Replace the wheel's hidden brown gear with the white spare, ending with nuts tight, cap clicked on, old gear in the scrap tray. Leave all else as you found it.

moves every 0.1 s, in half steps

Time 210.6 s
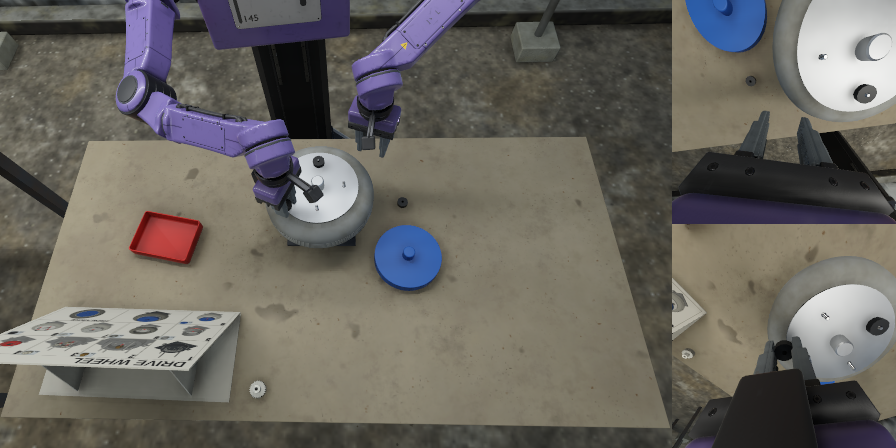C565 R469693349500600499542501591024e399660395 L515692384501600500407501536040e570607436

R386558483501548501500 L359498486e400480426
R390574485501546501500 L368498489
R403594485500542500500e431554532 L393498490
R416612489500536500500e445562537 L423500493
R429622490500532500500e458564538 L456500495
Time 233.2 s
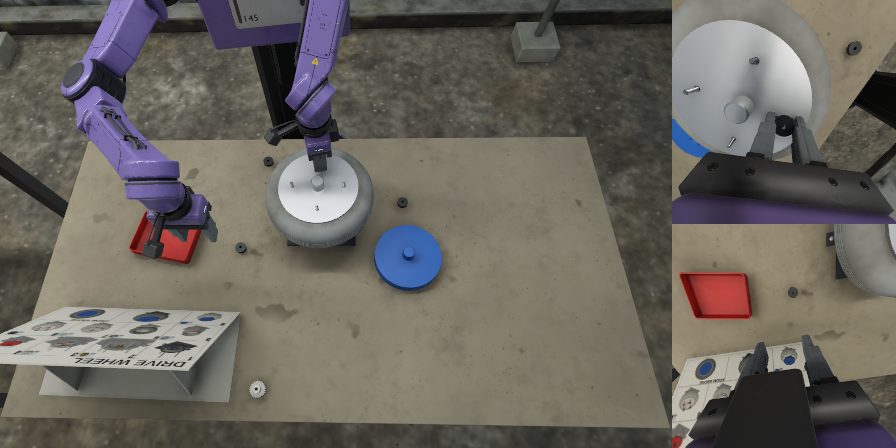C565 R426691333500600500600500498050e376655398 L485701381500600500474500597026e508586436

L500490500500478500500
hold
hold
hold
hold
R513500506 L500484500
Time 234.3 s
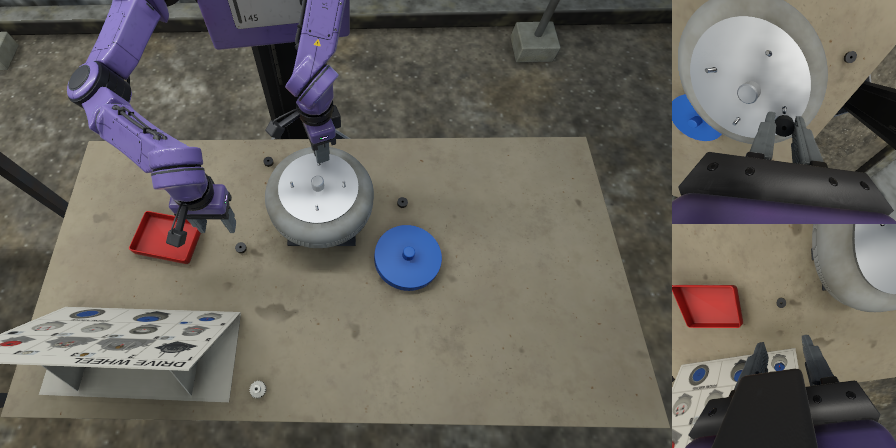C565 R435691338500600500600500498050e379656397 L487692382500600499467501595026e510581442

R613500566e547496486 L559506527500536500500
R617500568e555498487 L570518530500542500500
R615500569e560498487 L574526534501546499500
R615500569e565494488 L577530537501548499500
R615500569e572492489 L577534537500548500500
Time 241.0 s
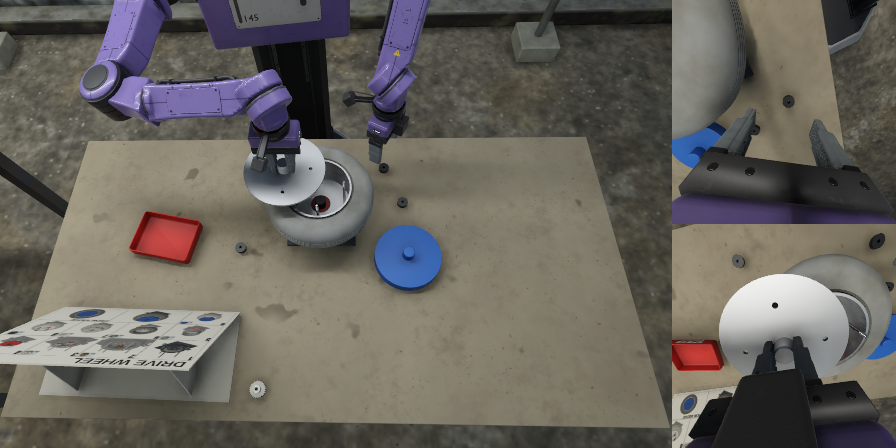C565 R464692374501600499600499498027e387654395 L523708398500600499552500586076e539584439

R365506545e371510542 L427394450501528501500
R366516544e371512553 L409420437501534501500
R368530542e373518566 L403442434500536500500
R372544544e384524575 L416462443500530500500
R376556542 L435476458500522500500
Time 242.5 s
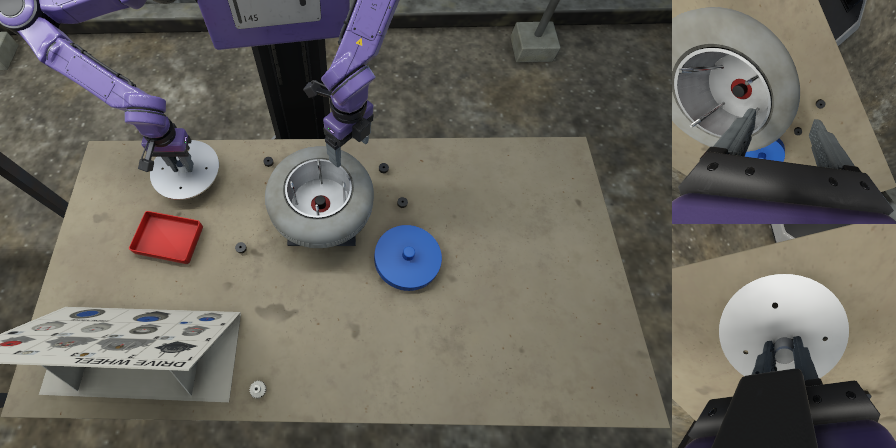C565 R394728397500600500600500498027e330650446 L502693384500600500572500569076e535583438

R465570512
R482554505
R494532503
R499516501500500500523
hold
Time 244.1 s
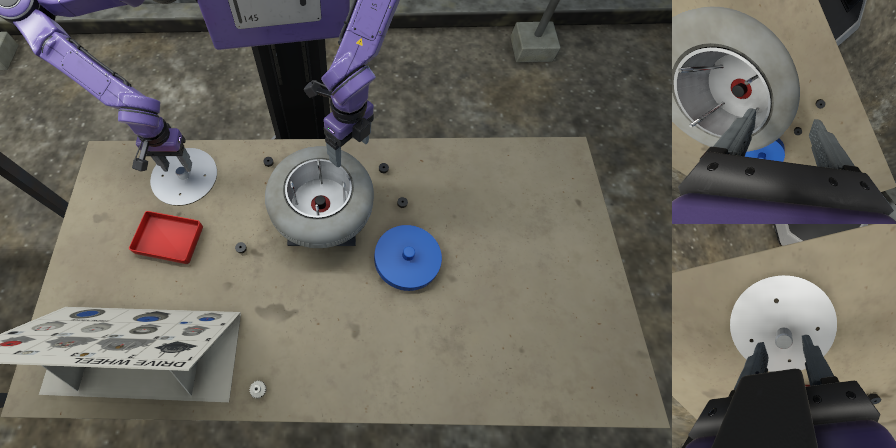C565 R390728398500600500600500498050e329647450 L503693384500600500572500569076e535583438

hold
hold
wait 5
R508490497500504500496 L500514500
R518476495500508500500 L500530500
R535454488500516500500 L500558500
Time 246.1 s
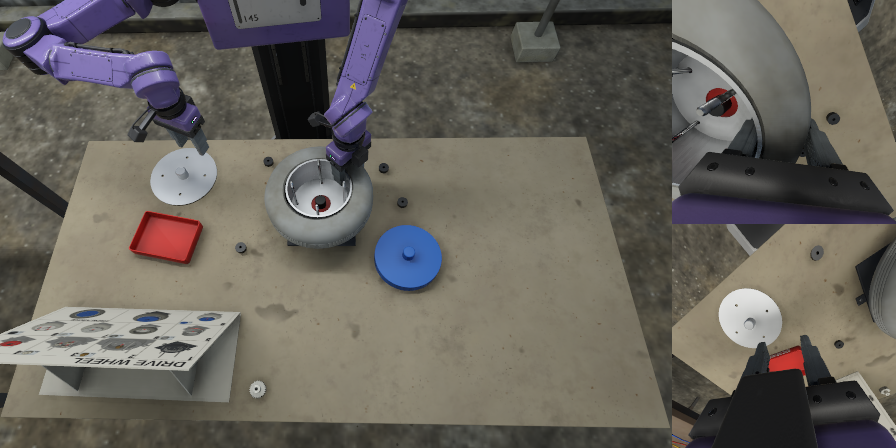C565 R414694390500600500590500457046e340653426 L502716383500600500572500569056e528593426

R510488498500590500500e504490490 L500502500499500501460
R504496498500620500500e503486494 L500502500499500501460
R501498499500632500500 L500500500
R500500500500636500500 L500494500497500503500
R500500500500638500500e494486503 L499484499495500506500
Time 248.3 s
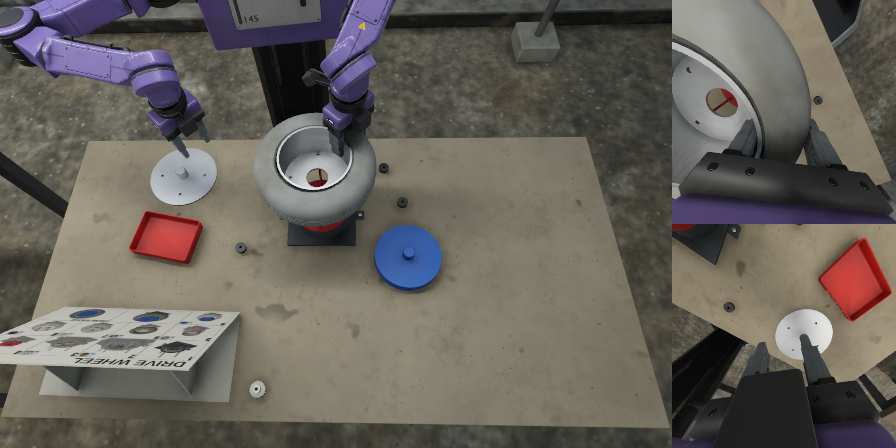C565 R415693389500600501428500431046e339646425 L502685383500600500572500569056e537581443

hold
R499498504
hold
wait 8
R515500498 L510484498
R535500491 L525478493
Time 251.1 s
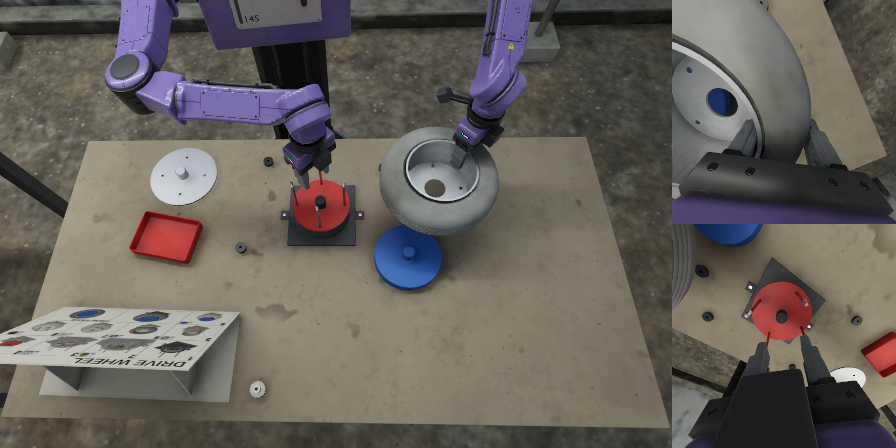C565 R484693367499600501428500431046e403646393 L570700384499600500572500569056e571595452

L597566539
R503498500 L594566542e560554538
L592566545e557556541
L587566546e555558541
L580564545e549556539
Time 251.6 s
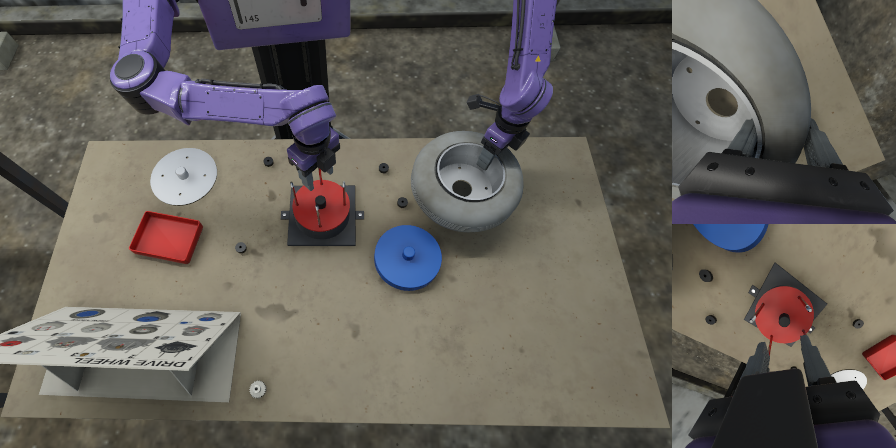C565 R485693367500600501428500431046e406647393 L588714391499600500572500569056e581605456

L560566535e540554528
L537564522e532550515
R496498502 L516554512
L503538503
L497524500493500505500
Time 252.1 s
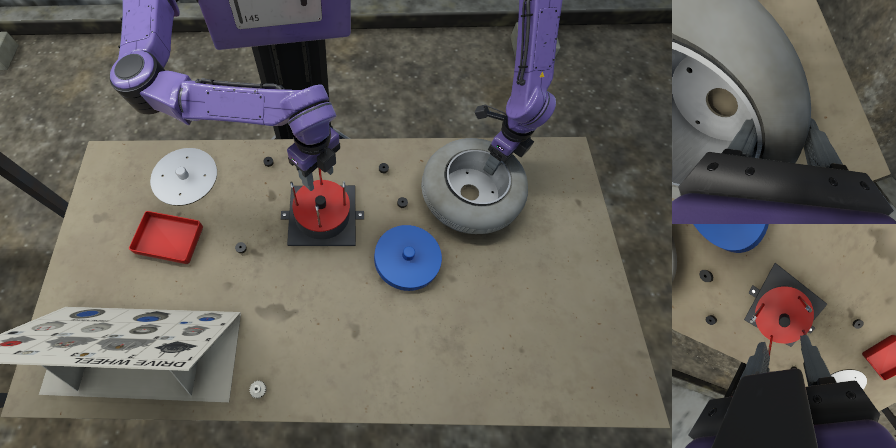C565 R485693367500600501428500431046e406646393 L597729396500600500572500569056e586614455

L496514499496500504500
L496508499497500503500
L496504499499500501500
L497506500
L497506500499500501520
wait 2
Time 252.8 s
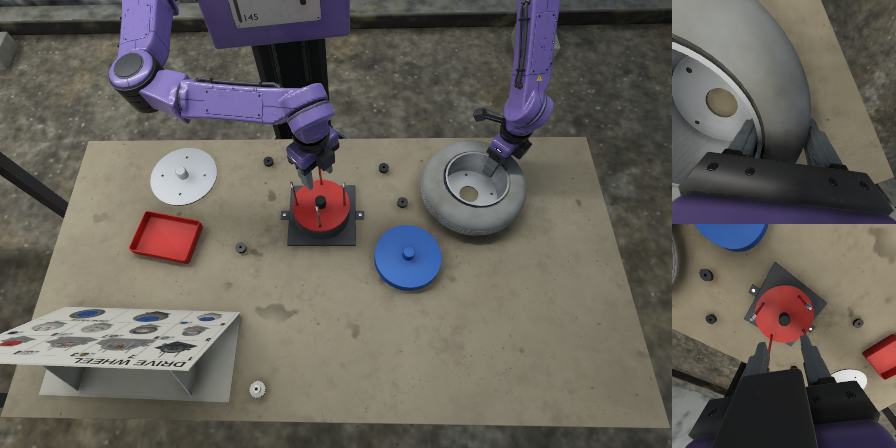C565 R485693367500600500428500431046e406646393 L597731396500600500572500569056e586616453

hold
hold
hold
L499500501
L500486503
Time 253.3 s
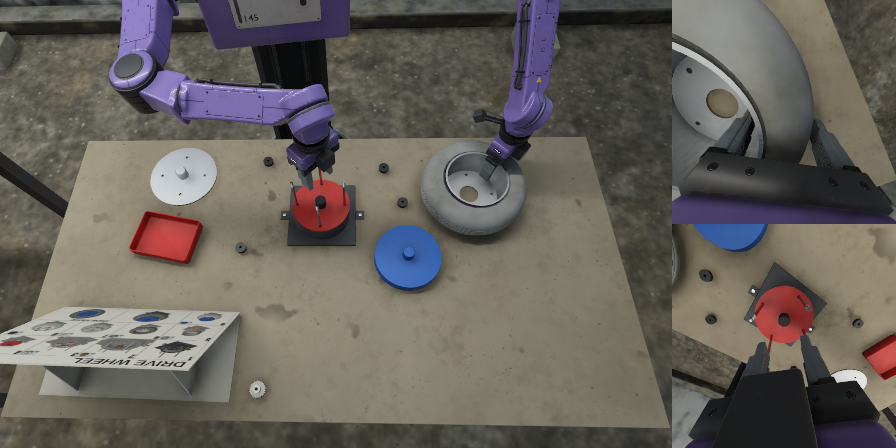C565 R485693367500600500428500431046e406646393 L596731396500600500572500569076e586616454

L500472503
L500450500e497476521
L500434500e494468530
L500424500
L499424501
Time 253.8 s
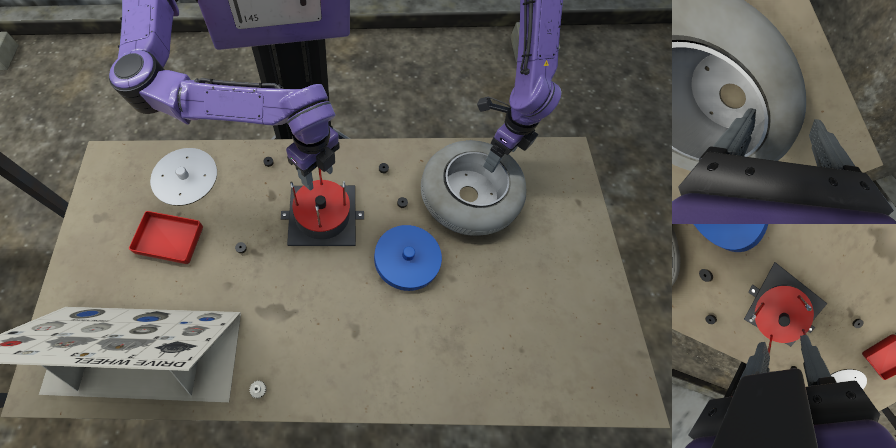C565 R485693367500600500428500431046e406647393 L597720396500600499572501569076e585611458

L499436501
L499454501
L500474500
hold
hold
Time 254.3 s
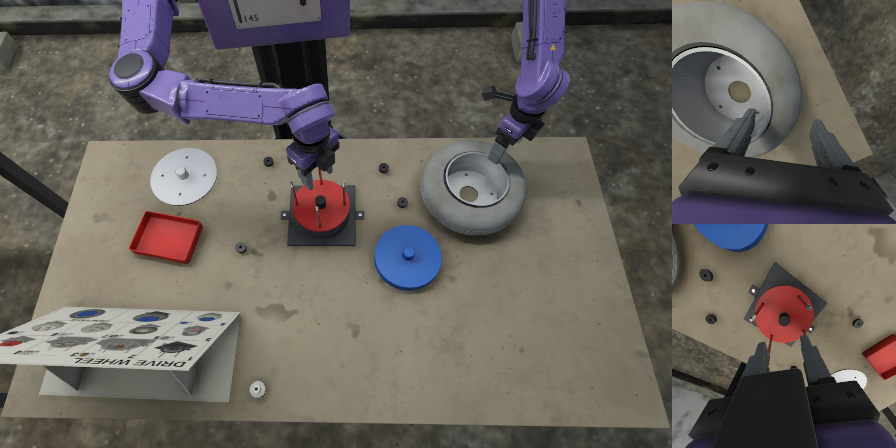C565 R485693367500600500428500431046e406647393 L596713396500600500572500569076e583606461

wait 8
R500500497
hold
hold
hold
hold
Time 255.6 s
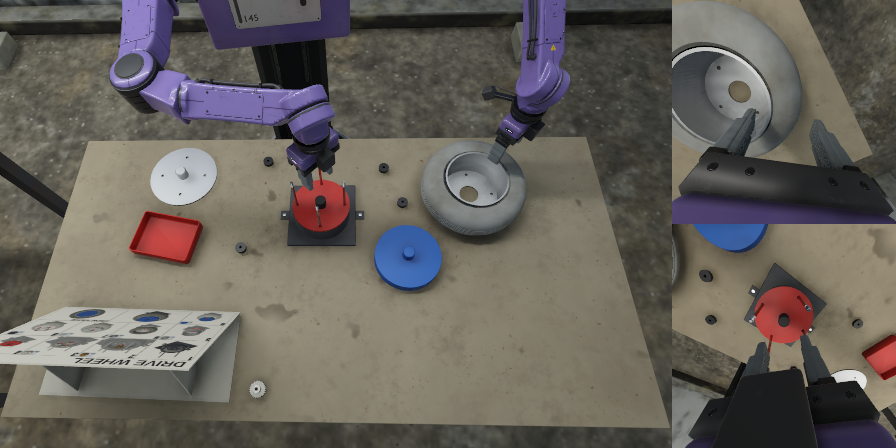C565 R485693367500600500428500431046e406647393 L597713396500600500572500569076e583606461

R500512500 L508498485500504500460
R500528500 L519496466500512500460
R500554500e497534503 L533494436500524500477e511540464
R500576500e499548504 L548492411500532500500e510554444
R500594500e499558507 L555490397500538500500e502560429
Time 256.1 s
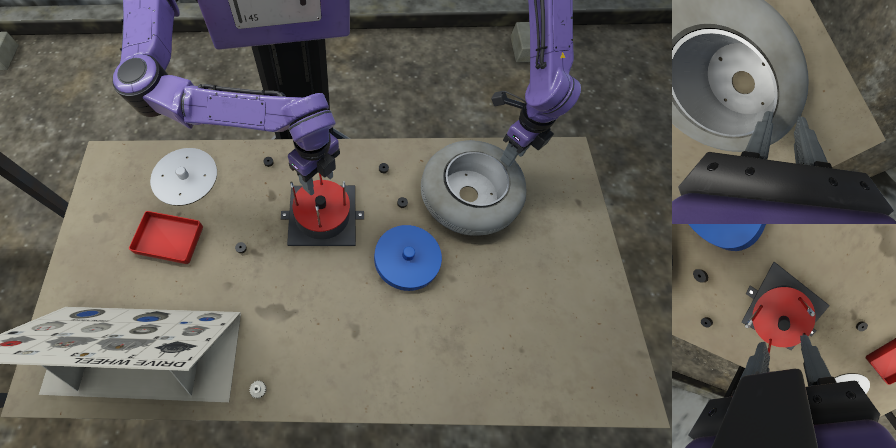C565 R485698367500600500428500431046e406651393 L600712390500600500577500563032e584611456

R500602500e500558508 L557490395500538500500e493560418
R500602500e503556511 L545492411499534499500
R499594501e503552511 L533494433499524499500
R499574501 L518496462499514499500
R499552501 L509498481
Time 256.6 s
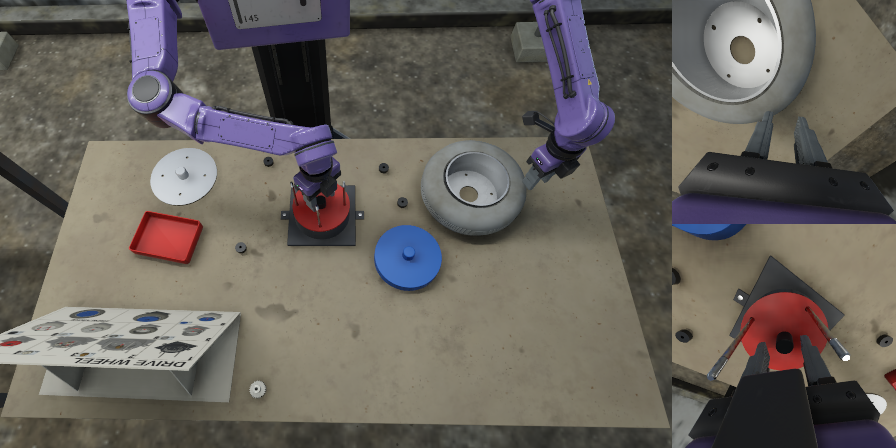C565 R485719367500600501428500431046e406661395 L610711372500600501590500544032e582621443

R499530501 L503498494
hold
hold
R500500500500500500460
R500500500500500500460
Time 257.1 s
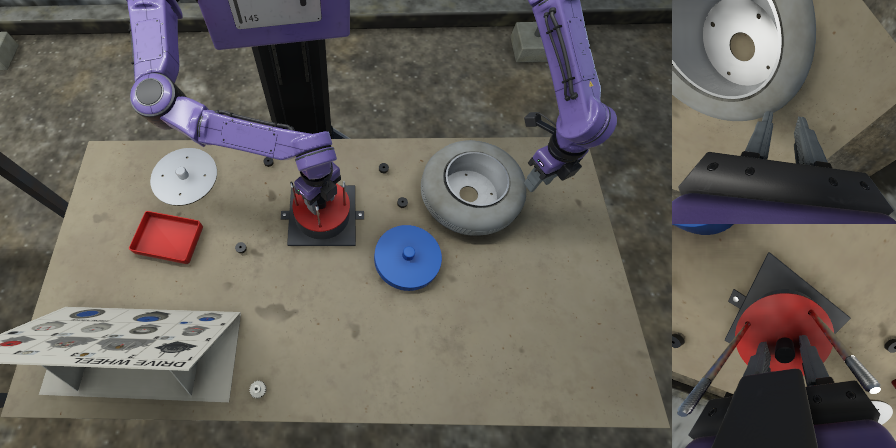C565 R485723367500600500428500431028e406663396 L610711371500600500590500543032e582621442

R500500500500500500472
hold
R500496500
R500486500
R500470500
R500442500e495472493
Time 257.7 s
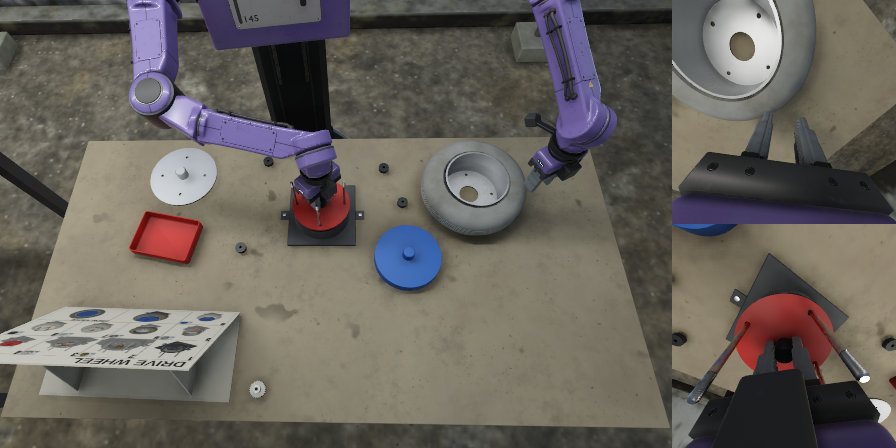C565 R485721367500600500428500431025e406662395 L610711371500600500590500543032e582621442

R500418500e494462492
R500396500e495452490
R500384500e502440489
R500386500e501436490
R500396500e501438493
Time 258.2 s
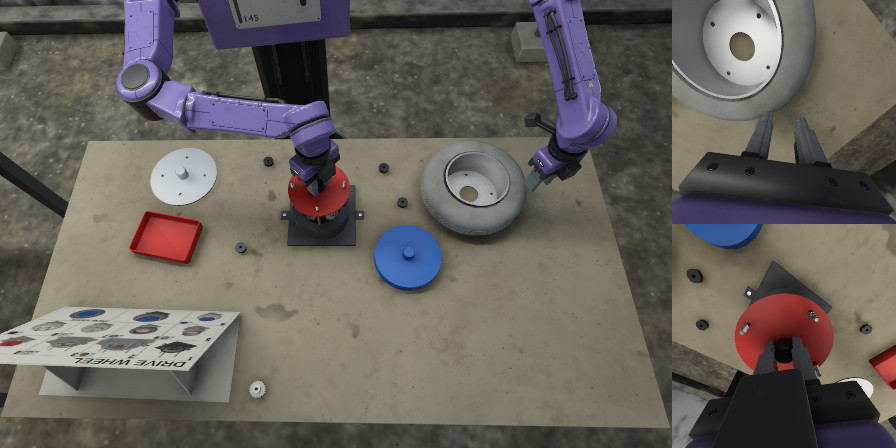C565 R485700367500600500428500431025e406653393 L610711371500600500590500543032e582621442

R501418501e504450496
R501440501e501464499
R500466500e500482500
hold
hold
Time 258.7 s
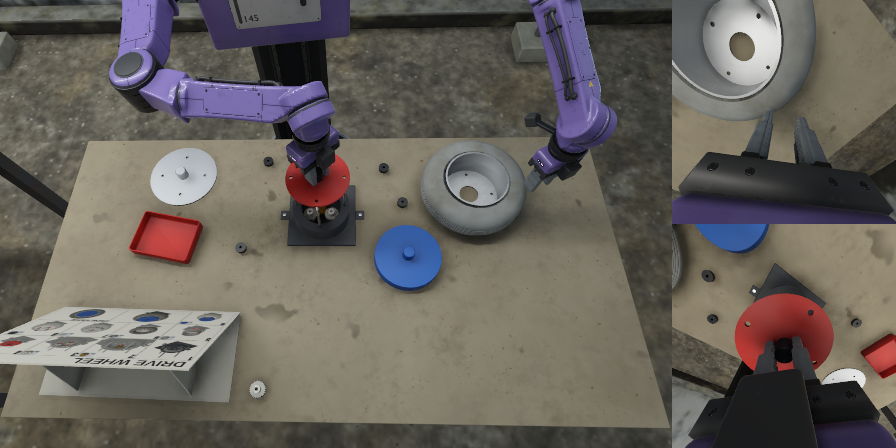C565 R485691367500600500428500431025e406646393 L610711371500600500590500543032e582621442

hold
hold
R483498504
R462498509
R430500515e425502500
R401500521e400506504
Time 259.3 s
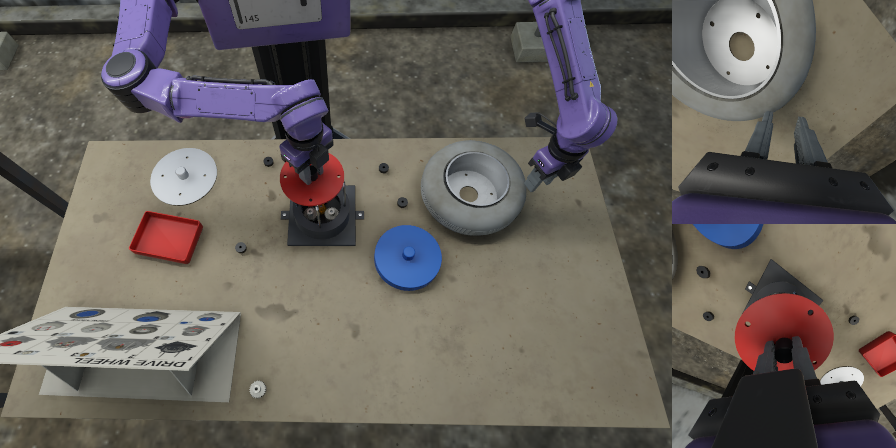C565 R481691368500600500428500431025e401646393 L610711371500600500590500543032e582621442

R377502526e379508512
R364504528e367506523
R367510528e369510532
R374520526e382516539
R394546523
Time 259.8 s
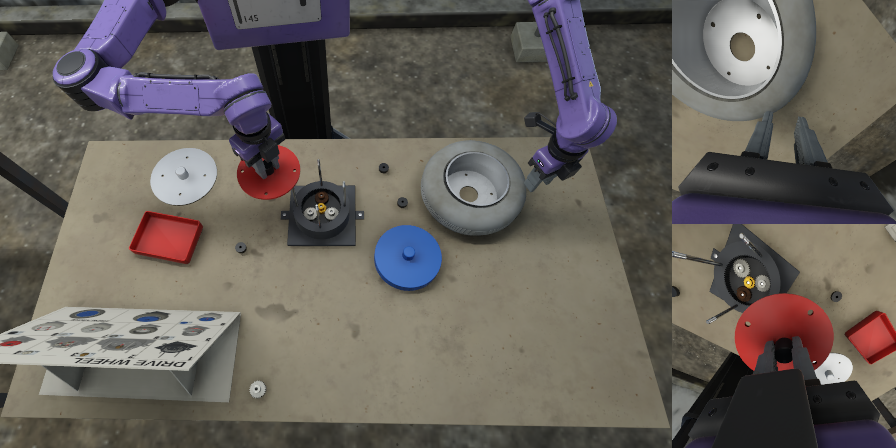C565 R456692373501600500428500431025e376648397 L610710371500600500590500543032e582621442

R413576519
R429602516e436558542
R437618513e444566544
R440626513e450568547
R443628513e454562548
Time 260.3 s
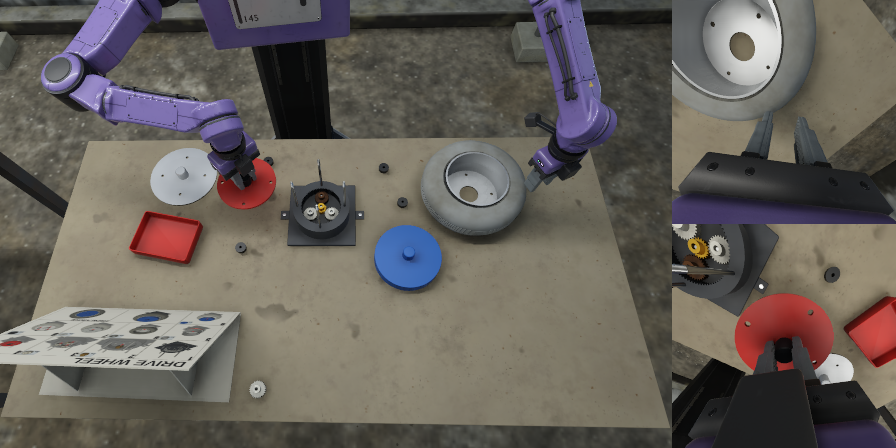C565 R440712376500600501428500431025e362659406 L610711371500600500590500543032e582621442

R450626511e465556544
R462618509e478550537
R476596505
R489570503
R496538502
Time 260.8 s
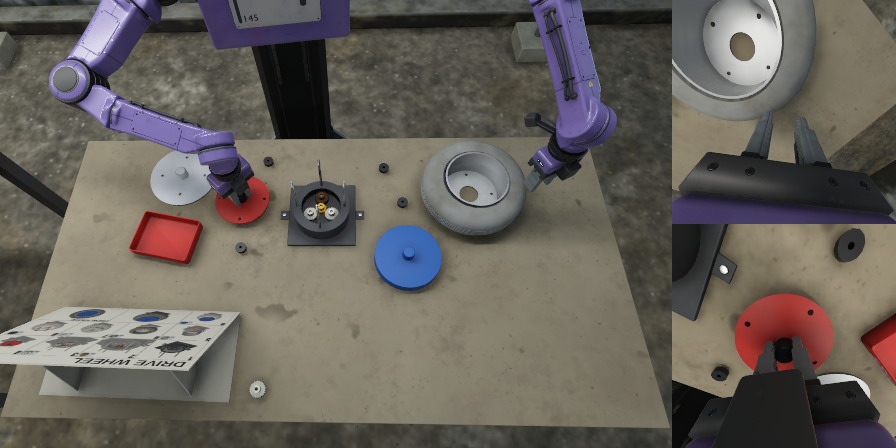C565 R433734377500600501428500431025e358669412 L610711371500600500590500543032e582621442

R499518501499500499521
hold
R501502501
hold
R500498500
R500490500
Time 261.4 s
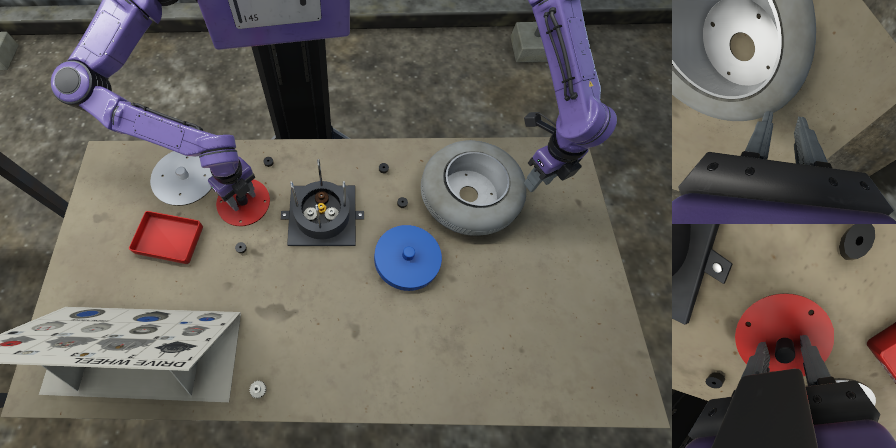C565 R433737377500600500428500431046e358669413 L610711371500600500590500543032e582621442

R500478500
R500464500
R500454500
R500456500e496484496
R500464500e497490497
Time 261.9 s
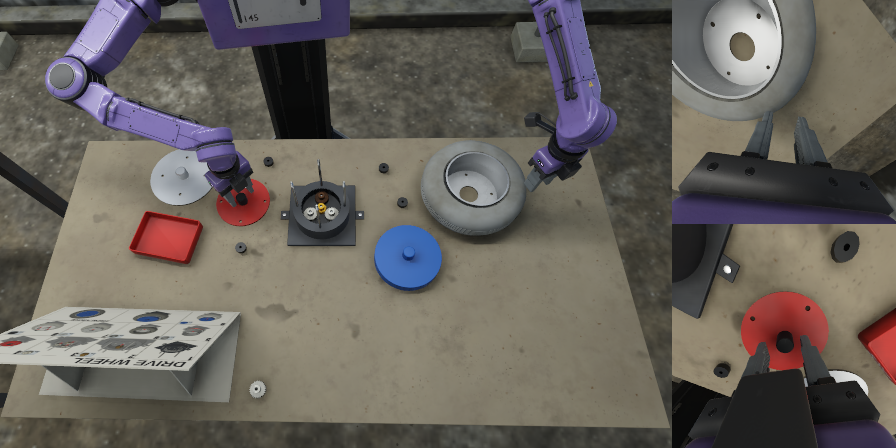C565 R433731377500600500428500431046e357666412 L610711371500600500590500543032e582621442

hold
hold
hold
hold
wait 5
R510488498
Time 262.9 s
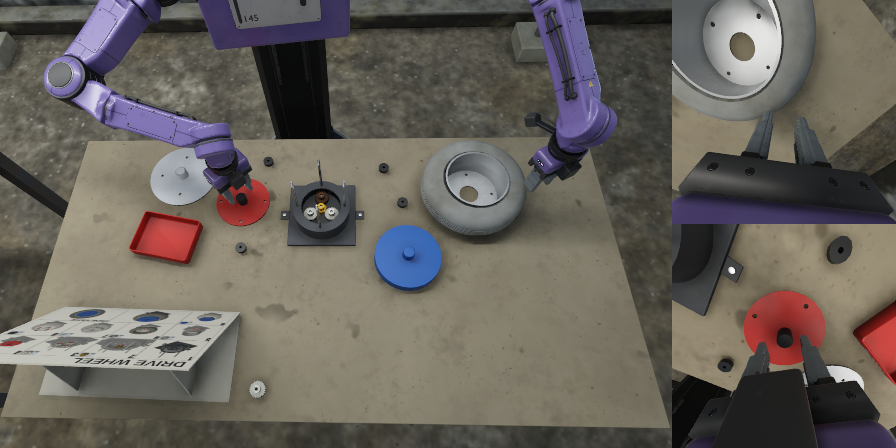C565 R433728377500600500428500431046e356666412 L610711371500600500590500543032e582621442

R520472496
R539450492
R556430489e545472459
R573414485e560468452
R580404483e568460448
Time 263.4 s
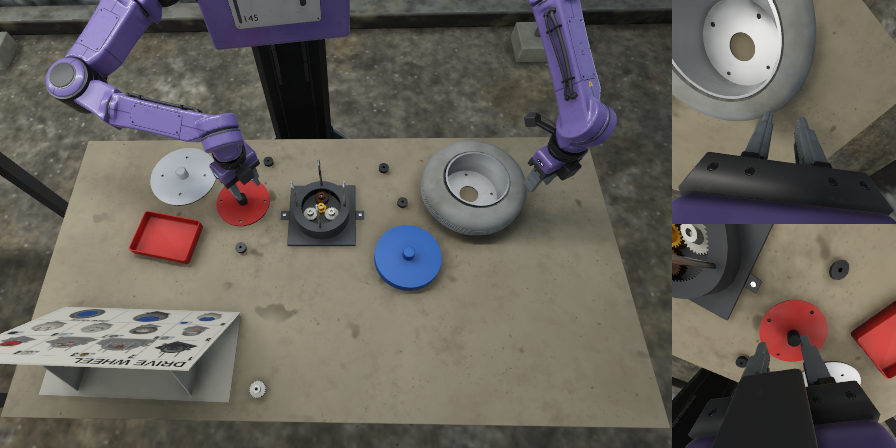C565 R441718376500600500428500431046e362662406 L610710371500600500590500543032e582621442

R584398484e577452448
R585398483e580442451
R588404483e585444456
R591418482e587450463
R604442480e602462468
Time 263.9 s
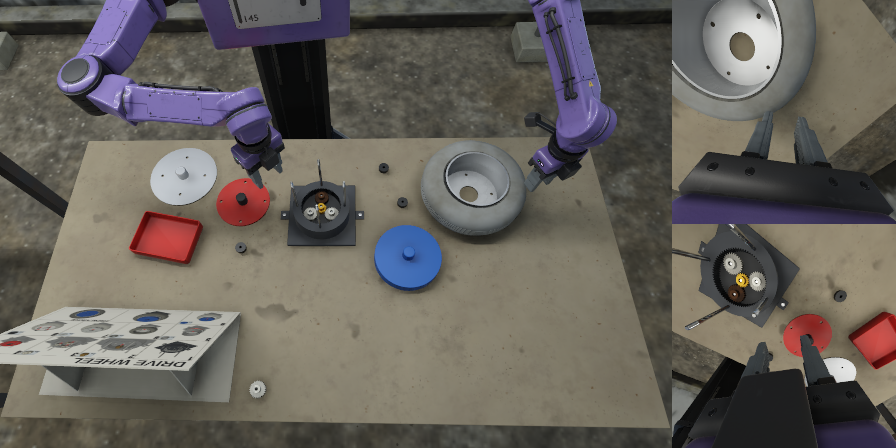C565 R458698372500600500428500431046e378651396 L610710371500600500590500543032e582621442

R614464478500500500500e615478474
R618480477e622484481
R611488479e614490490
R588494483e592494497
R565496488e567498501
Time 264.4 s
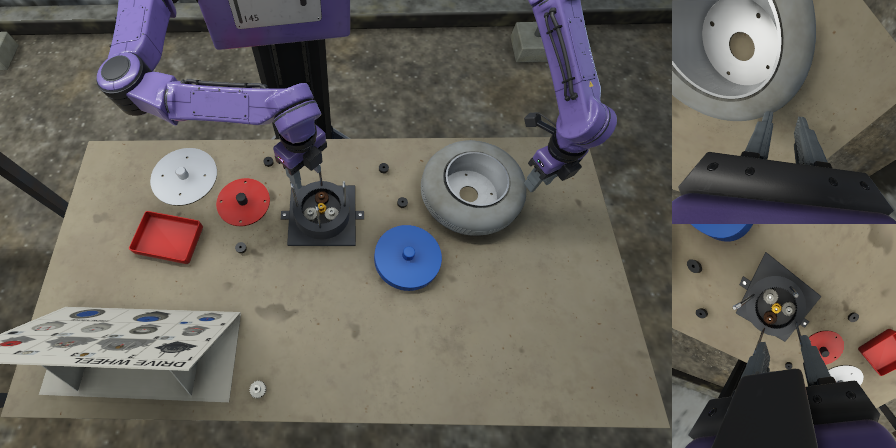C565 R479693368499600501428500431046e401647393 L610711371500600500590500543032e582621442

R536498492
hold
hold
hold
hold
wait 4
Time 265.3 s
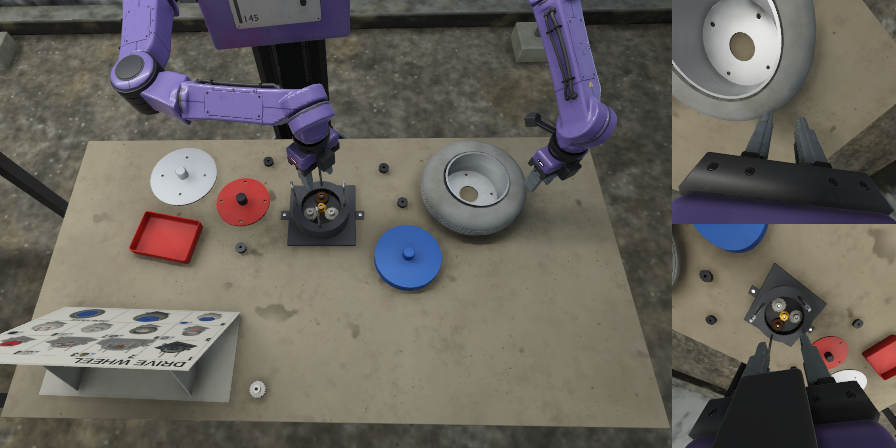C565 R485693367500600500428500431046e406647393 L610711371500600500590500543032e582621442

R500500500500532500477
R500500500500564500500e499478499
R499500499500592500500e496474499
R499500501500596500500
R499500504500576500500
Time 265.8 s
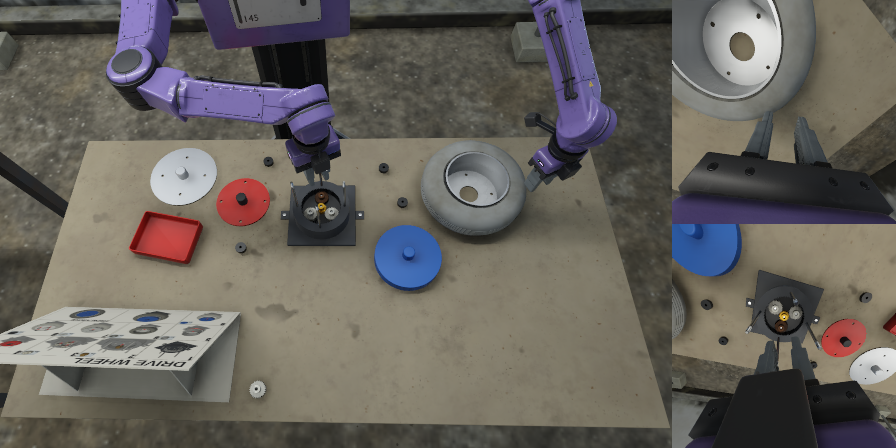C565 R485693367500600500406500465023e405644393 L610711371500600500590500543032e582621442

R501502511500550500500
R501504520500536500500e492494500
R501506528500530500500
R500510530500528500500
R500514524500524500500
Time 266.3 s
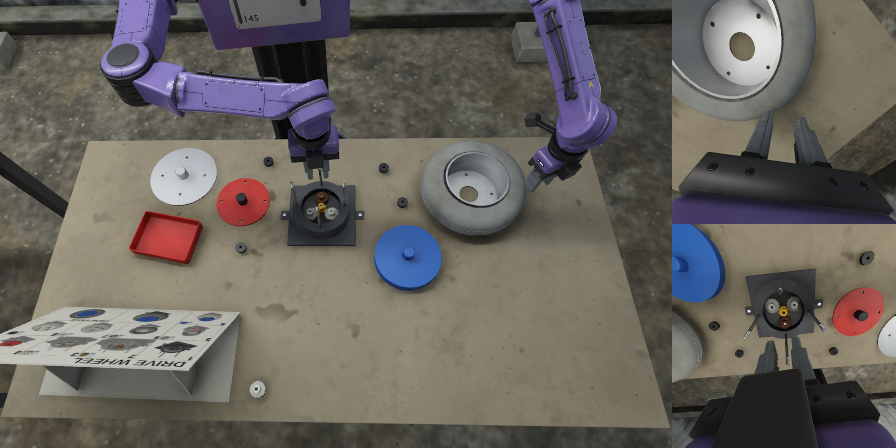C565 R485694371500600500400500495023e404641393 L610711371500600500590500543032e582621442

R499532516500516500500
R500554508e499530499 Le501500501
R500582503e499552501
R500602503e503562503
R499610501e500564506
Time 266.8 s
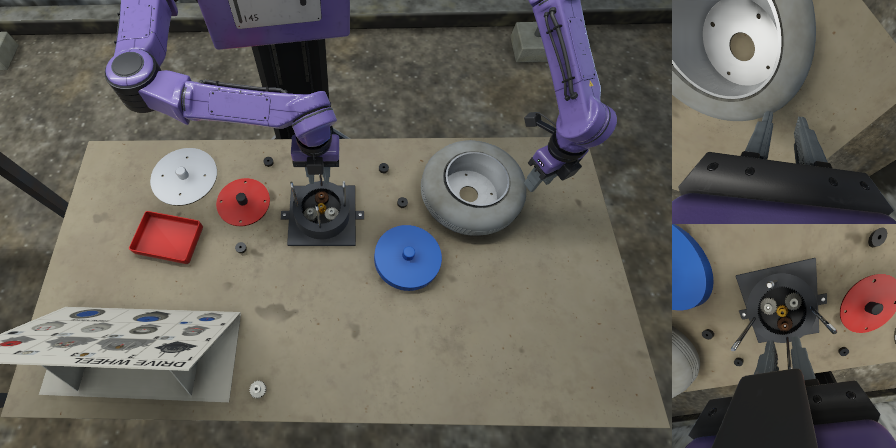C565 R485705372500600500400500502023e404647393 L610711371500600500590500543032e582621442

R499608501e505560507
R500586500e505548507
R500564500
R500536500
hold
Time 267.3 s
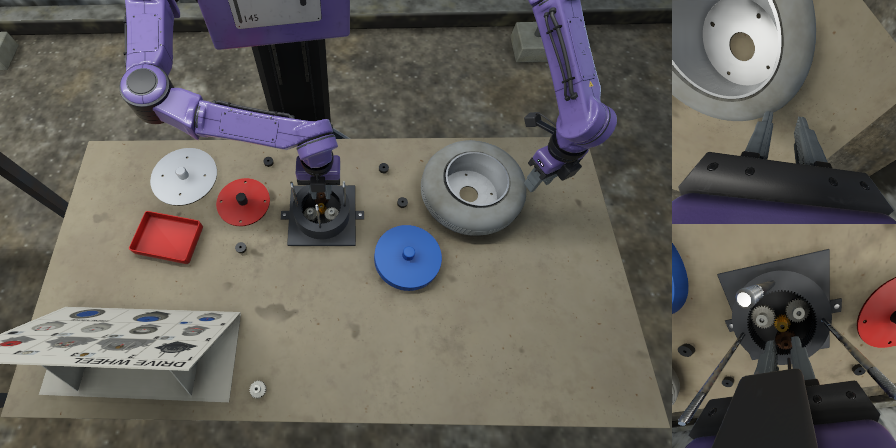C565 R485722372500600500400500502023e405656394 L610711371500600500590500543032e582621442

hold
hold
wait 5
R500510500
R500520500
R500528500
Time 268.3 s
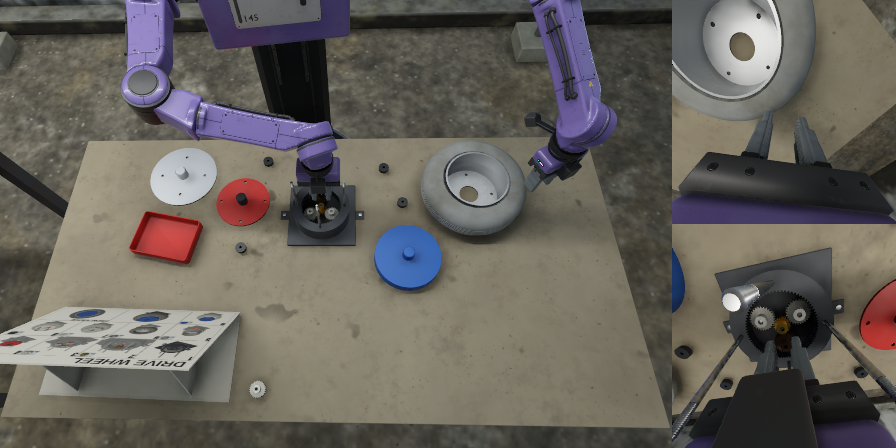C565 R485724373500600500400500502023e405657394 L610711371500600500590500543032e582621442

R500526500
R499518499
hold
hold
R499500501500502500477
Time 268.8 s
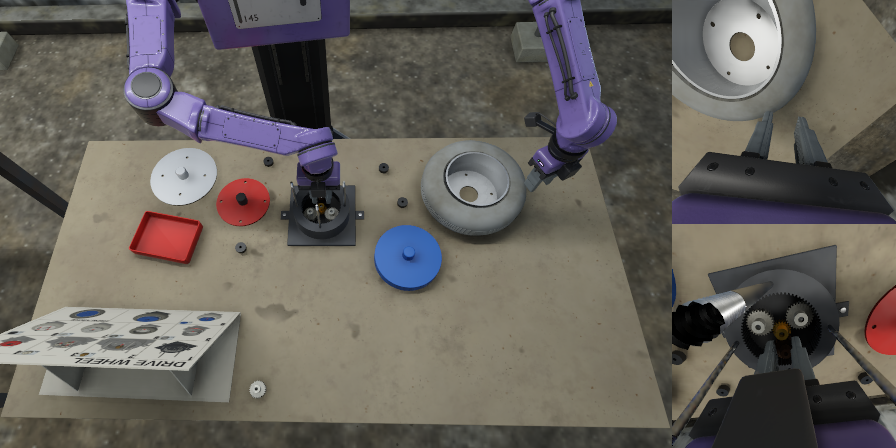C565 R485728372500600500400500502023e405658394 L610711371500600500590500543032e582621442

hold
hold
hold
R500498500
R500484500e497500500
R500464500
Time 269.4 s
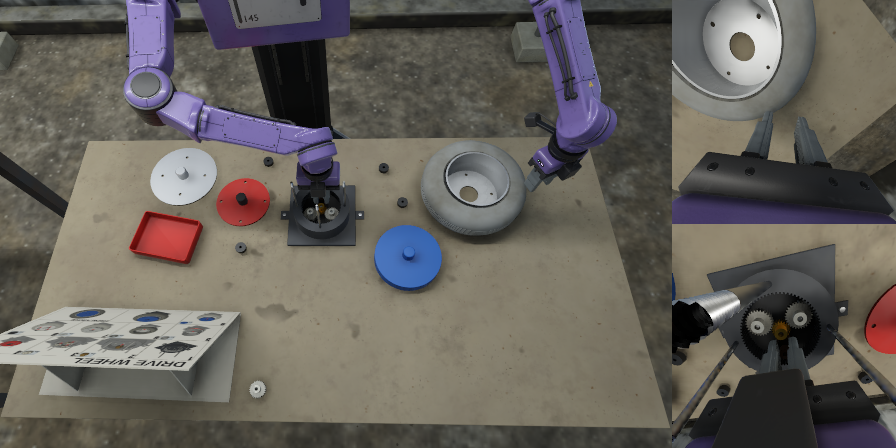C565 R485728373500600500400500503015e405658394 L610711371500600500590500543032e582621442

R500432500
R500404500e492448490
R500380500e495438490
R500370500e495434493
R501368501e498428493
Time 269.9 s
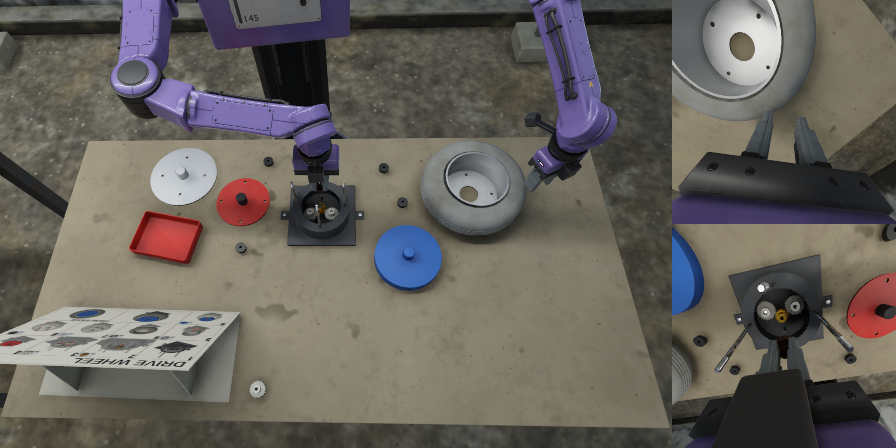C565 R485709372500600499400500503015e404649393 L610711371500600500590500543032e582621442

R500378500e501430499
R500402500e499442501
R499430501e501460501
R500460500e501478501
Re501486501
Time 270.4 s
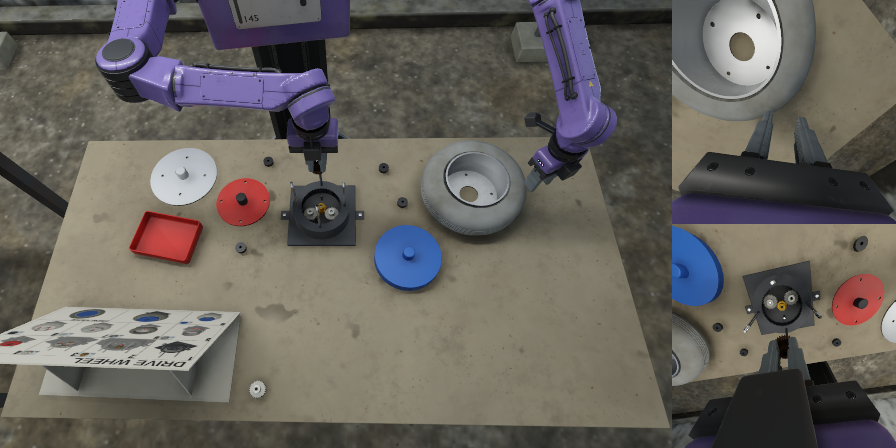C565 R485690373500600500400500503015e404638393 L610710371500600500590500543032e582621442

hold
hold
hold
hold
R483500498
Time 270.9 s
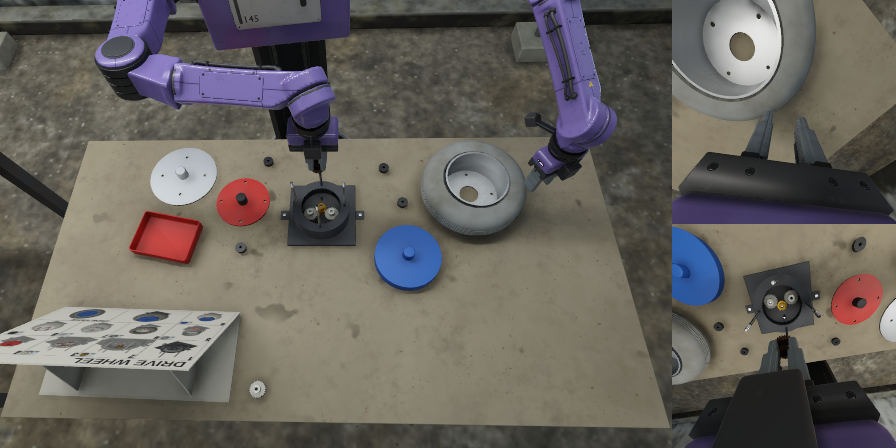C565 R485689372500600500400500503015e404638393 L610711371500600500590500543032e582621442

R464502495
R433502485e439508499
R405506479e414512503
R383512475e398518508
R371520473e388518517
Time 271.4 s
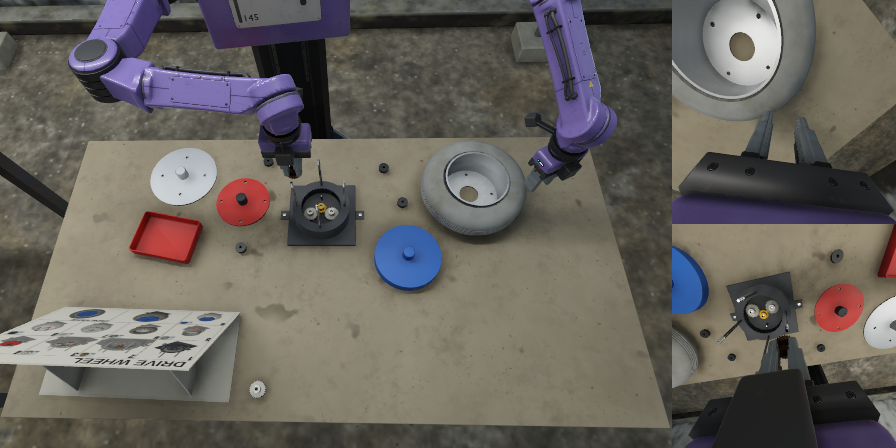C565 R472690370500600499400500503015e391639393 L610711371500600500590500543032e582621442

R368532473e387526524
R368542473e394534531
R371550473
R371554473
R371554473e409534547
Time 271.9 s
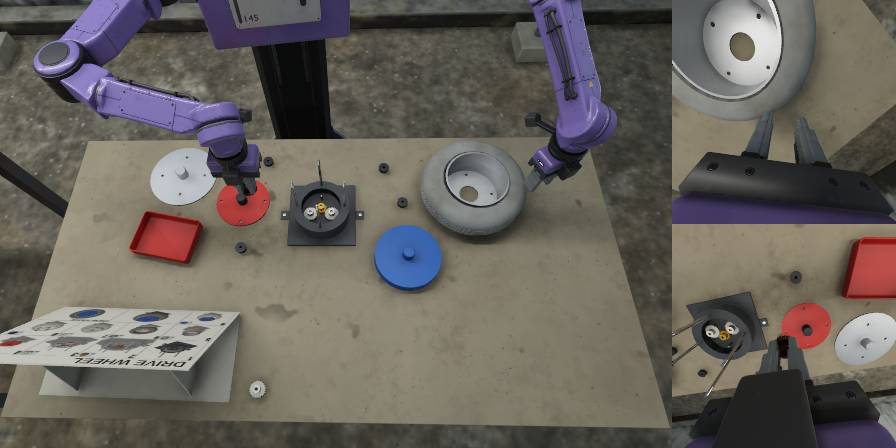C565 R443699363500600500400500503015e370645399 L610711371500600500590500543032e582621442

R371556473
R371554473
R373556474e431528553
R373554474
R373554474
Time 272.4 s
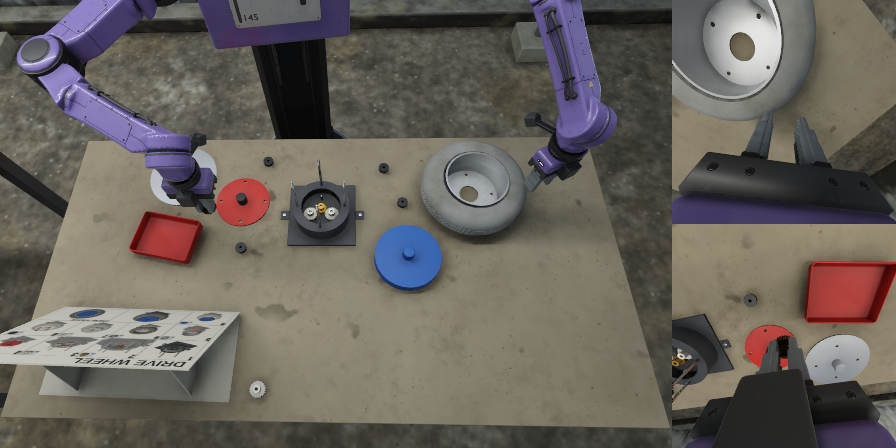C565 R418710358500600500400500502015e354651410 L610711371500600500590500543032e582621442

R372554471
R374554473e456512546
R380552475e463518544
R390546476
R411536482
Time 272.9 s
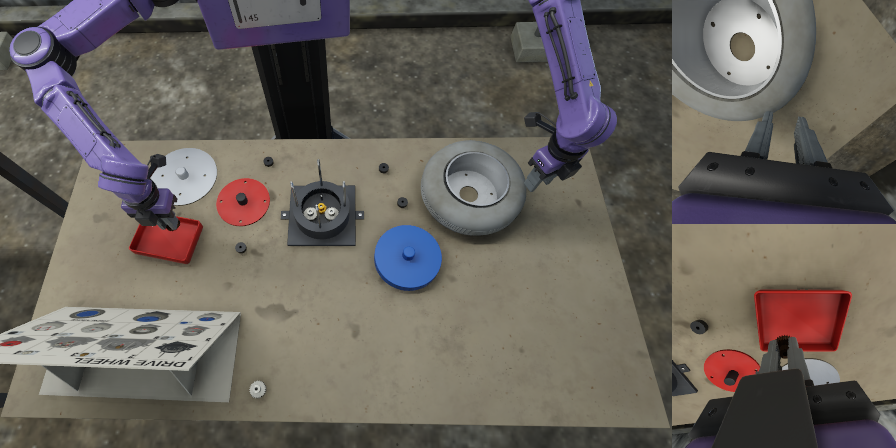C565 R393721353500600500400500503015e345654419 L610710371500600500590500543032e582621442

R434526486
R464516492
hold
R496502499
hold
hold
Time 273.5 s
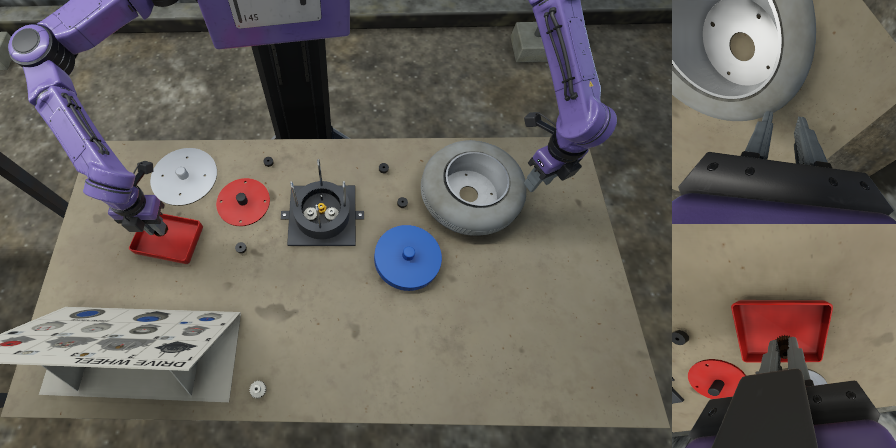C565 R387724351500600500400500503015e343654421 L610711371500600500590500543032e582621442

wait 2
R504510498
R506522497
R507542495
R504552496
R501550496
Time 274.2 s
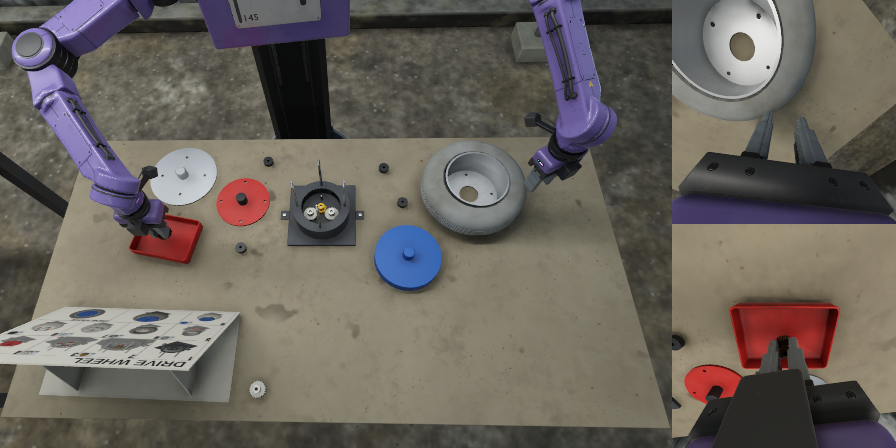C565 R388729351500600500400500503015e345656420 L610711371500600500590500543032e582621442

R501540499
R500524500
R500512500500500500517
hold
hold
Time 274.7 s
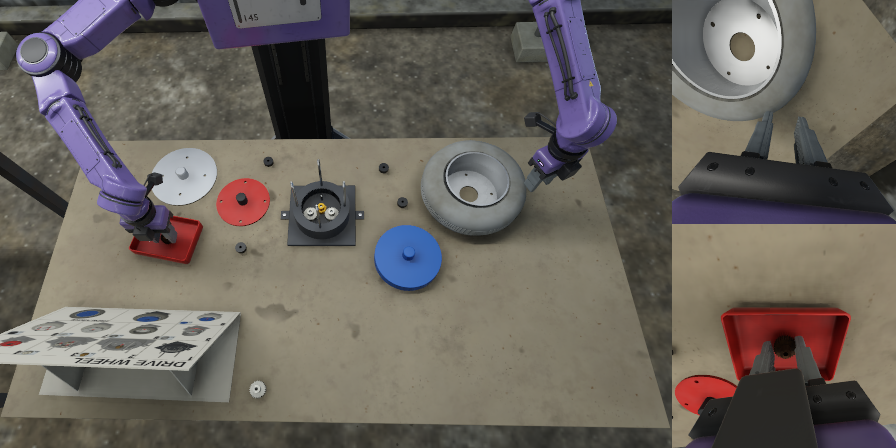C565 R388734350500600500400500503032e346657419 L610710371500600500590500543032e582621442

hold
R500496500
R501482501
R503466503500498500500e493492505
R515454511500492500500e492490506
R529454518500484500514e494490503
